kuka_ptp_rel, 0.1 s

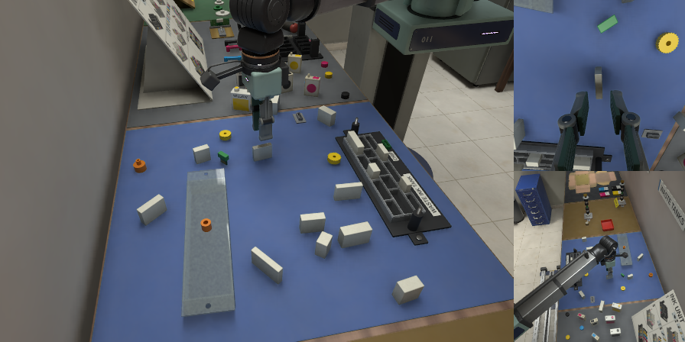R joints 53 95 161 171 0 -95 27, 521 -632 78, 0 0 -100, -99 -16 0, 26. Torso joints 567. Base. Camera 1093 -734 480, -74 11 -66, 17 98 -2

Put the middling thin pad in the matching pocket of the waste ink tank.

PTP_REL {A1 -0.01, A2 -0.73, A3 0.2, A4 0.2, A5 0.00, A6 0.72, A7 0.01}
